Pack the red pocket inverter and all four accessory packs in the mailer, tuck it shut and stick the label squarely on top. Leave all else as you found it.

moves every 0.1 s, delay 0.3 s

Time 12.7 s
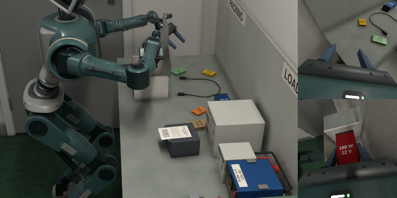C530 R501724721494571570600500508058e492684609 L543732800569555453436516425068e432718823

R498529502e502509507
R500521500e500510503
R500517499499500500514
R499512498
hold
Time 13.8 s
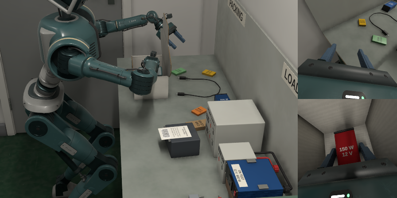C530 R501747724495575565600500508072e494691615 L543732800569555453436516425068e432718823

R501474497
R501459496
R501453494500501500500
R501451492499503500500
R501456489498505500500e495470491
R500467478497511500500
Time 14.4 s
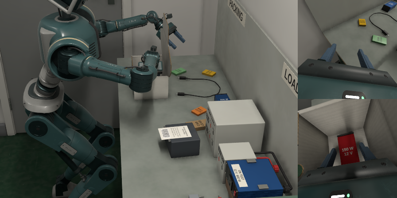C530 R501735722495575565600500508072e493684612 L543732800569555453436516425068e432718823

R499478466495516500496
R499486454494518501500
R499490449494518501500
R501493444494518502500
R504495442494518502500
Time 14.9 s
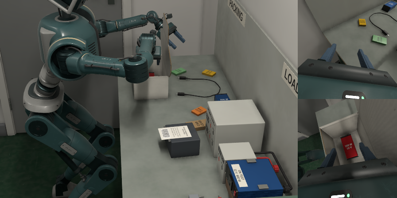C530 R501717710507579561599500489068e486671600 L543732800569555453436516425068e432718823

R508497443494518503500e464498467
R512499444494519503500
R517500446494519503500
R522502448494519503500
R527503451495518504500
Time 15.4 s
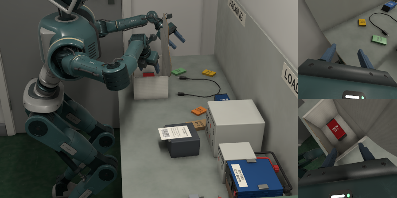C530 R503713680523585547590500456068e467670581 L543732800569555453436516425068e432718823

R532504453496518504500
R536505456496519503500
R539506459496519503500e501498501
R542506461497519503500
R544506462497519503500
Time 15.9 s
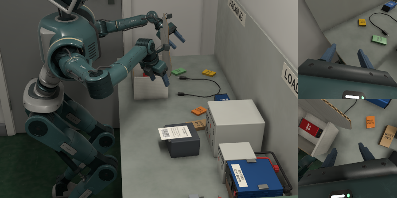C530 R517714654530590530570501428068e458673575 L543732800569555453436516425068e432718823

R543507463497519503500
R541508466497518503500
R533506473498515503500
R523504481499511502500
R512502490
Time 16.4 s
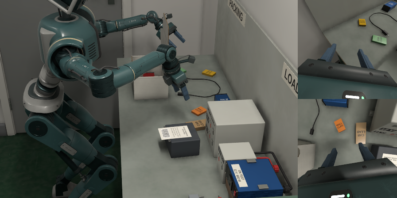C530 R539718633532594515540500409068e464672579 L543732800569555453436516425068e432718823

hold
R500500500
hold
hold
hold
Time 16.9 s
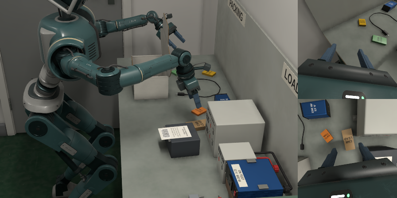C530 R548720626531595509528500404068e467672581 L543732800569555453436516425068e432718823

R502513500500500500497
R504527500
R506541501500500500497e506509503
R507548501e507510504
R506545500
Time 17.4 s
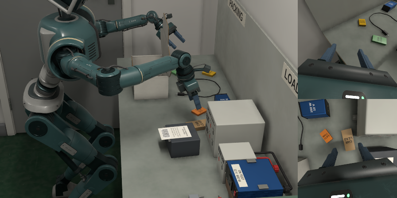C530 R548725626531595509528500404065e468674581 L543732800569555453436516425068e432718823

R505536500
R503527501
R502520501
R501511500500499500497
R500503500500500500497
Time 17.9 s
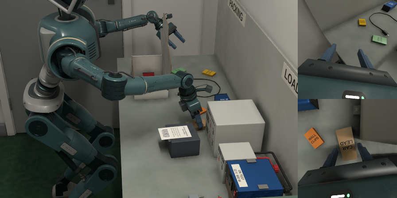C530 R551746626531595509528500404062e471680583 L543732800569555453436516425068e432718823

R500500500
R500500500500500500497
hold
R500500500500500500497
hold
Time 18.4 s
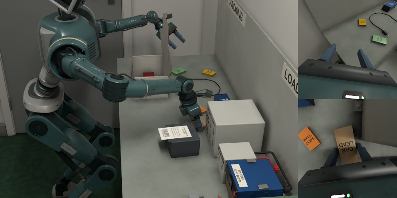C530 R552749627531595509528500404056e472681583 L543732800569555453436516425068e432718823

R500500500500500500497
hold
R500500500500500500497
hold
hold
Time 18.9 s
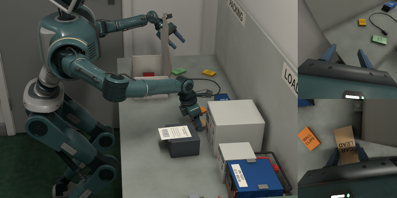C530 R552749627531595509529500404049e472681583 L543732800569555453436516425068e432718823

hold
R500498500
R499488499
R498476499
R497471500
R497474500
R498484499
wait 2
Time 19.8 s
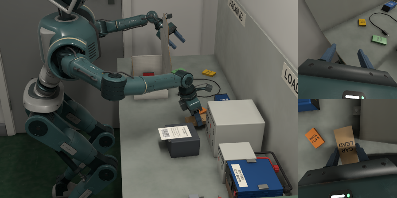C530 R551740626531595509529500404049e470678582 L543732800569555453436516425068e432718823

hold
R490497506500496500500
R477494513500492500500
R464490518500487500500
R454489520500483501500
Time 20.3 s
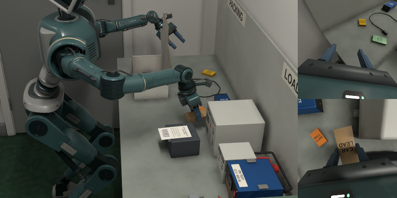C530 R549737627531595510531500405049e469677581 L543732800569555453436516425068e432718823

R450486522500481501500e479496488
R451484524500481501500e481494490
R453482528500481501500
R456480531499481502500
R462477536499482502500
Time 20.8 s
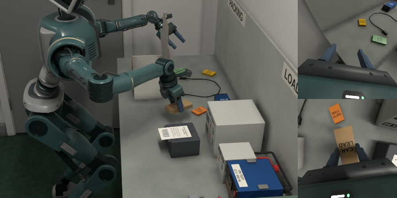C530 R526730638527595518557500418049e458676575 L543732800569555453436516425068e432718823

R466477540500482501500
R471478545500482501500
R477479548500482501500
R484482552501482500500e533481527
R489485554502482500500e535481534
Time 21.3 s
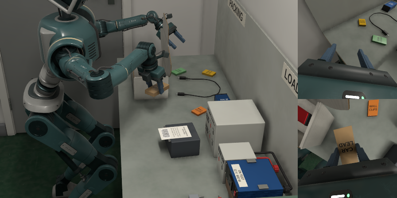C530 R506719657518595524581499441049e462671577 L543732800569555453436516425068e432718823

R494490555502481500500e536485538
R497495556502481500500e536491543
R501500556502481500500e534496545
R502504556502481500500e531499547
R503507556502482499500
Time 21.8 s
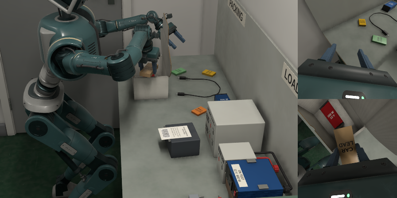C530 R500712686509595530596500472049e481663596 L543732800569555453436516425068e432718823

R503510552501483499500
R503509541500487500500
R502506529500491500500
R501503515
hold
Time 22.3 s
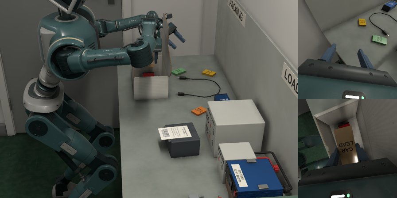C530 R501716714498595532600500504049e495664621 L543732800569555453436516425068e432718823

hold
hold
R499511502500499500500
R499524505
R498535508500500500500
